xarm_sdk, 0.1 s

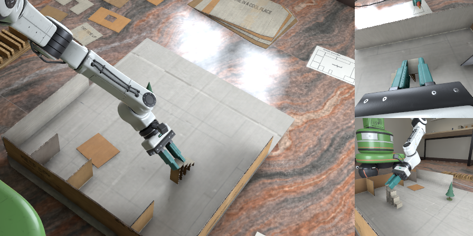R 654 -307 112, 0 -81 -59, -100 0 0, 23. Camera -175 -766 1466, 55 32 -77, 58 -81 8
arm.set_servo_cartesian([653.7, -307.1, 111.9, -179.7, -54.0, -90.4])
arm.set_gripper_position(209)

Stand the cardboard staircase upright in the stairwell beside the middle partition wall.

arm.set_servo_cartesian([636.4, -291.8, 136.1, -179.2, -54.0, -90.9])
arm.set_gripper_position(165)
